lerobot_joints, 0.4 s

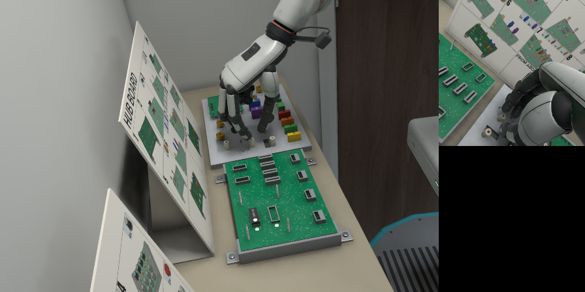R joints 8 -8 128 28 31 -59, 556 11 45, 4 2 -100, 96 27 5, 17, tips 21 48 177, 33 85 178, 9 86 178, -14 58 93, -31 55 85. Torso joints 393. Camera 528 809 561, 11 -82 -57, -99 -2 -17
{"j1.pos": 7.9, "j2.pos": -7.6, "j3.pos": 128.3, "j4.pos": 27.7, "j5.pos": 30.8, "j6.pos": -58.7, "grip.pos": 12, "thumb_x.pos": 21.5, "thumb_y.pos": 47.7, "thumb_z.pos": 176.7, "index_x.pos": 33.5, "index_y.pos": 85.0, "index_z.pos": 178.3, "middle_x.pos": 8.8, "middle_y.pos": 86.1, "middle_z.pos": 178.1, "ring_x.pos": -14.3, "ring_y.pos": 57.6, "ring_z.pos": 93.2, "little_x.pos": -30.5, "little_y.pos": 55.4, "little_z.pos": 84.6, "t1.pos": 392.6}

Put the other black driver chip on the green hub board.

{"j1.pos": 14.0, "j2.pos": -12.1, "j3.pos": 132.4, "j4.pos": 27.7, "j5.pos": 29.4, "j6.pos": -57.1, "grip.pos": 3, "thumb_x.pos": 22.6, "thumb_y.pos": 58.1, "thumb_z.pos": 173.6, "index_x.pos": 32.5, "index_y.pos": 79.2, "index_z.pos": 175.8, "middle_x.pos": 8.8, "middle_y.pos": 80.6, "middle_z.pos": 175.5, "ring_x.pos": -14.2, "ring_y.pos": 57.5, "ring_z.pos": 88.8, "little_x.pos": -30.1, "little_y.pos": 56.4, "little_z.pos": 80.7, "t1.pos": 392.6}
